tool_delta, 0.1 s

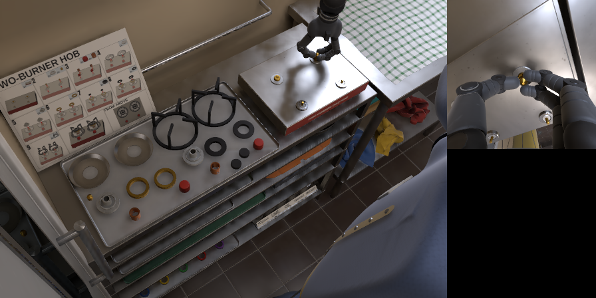R 374 1150 1105, 0 100 0, 100 0 5, 2, tips 0 -14 158, 15 12 160, -15 9 159. Base. Camera 1229, 4 85 53, 100 -4 0

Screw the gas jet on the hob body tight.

R501501501500501551498t500506497i500495498m500498500 B500500500
